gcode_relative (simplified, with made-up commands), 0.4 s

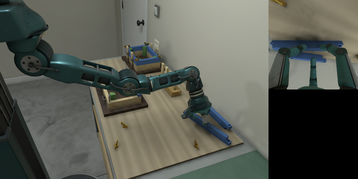R 723 -133 66, 38 10 -92, 19 96 18, 46, tips 0 -31 153, 27 16 153, -27 16 153. Base. Camera 202 -697 709, 26 79 -56, 95 -32 -2

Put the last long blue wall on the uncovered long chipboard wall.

G91 G1 X0.0 Y0.7 Z-20.3 A0.0 B0.0 C0.0 S46.3
